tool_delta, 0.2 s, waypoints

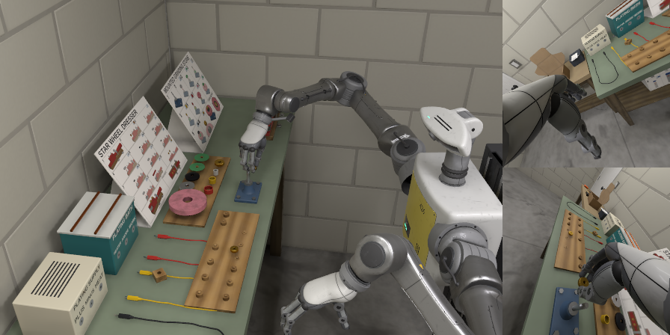R 4 943 1503, -5 100 2, -55 -1 -84, 16, tips 16 34 134, 26 66 135, 7 67 135, -11 47 60. L 135 882 781, 0 100 0, 100 0 2, 104, tips 9 10 133, 25 -112 135, 7 -113 135, -11 -113 131. Base. Camera 1083, 0 53 85, 100 0 0

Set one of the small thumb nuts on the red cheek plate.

R434364501502505524485t501511497i499494498m500495498r500500500 L501500500500500500500 B500500500
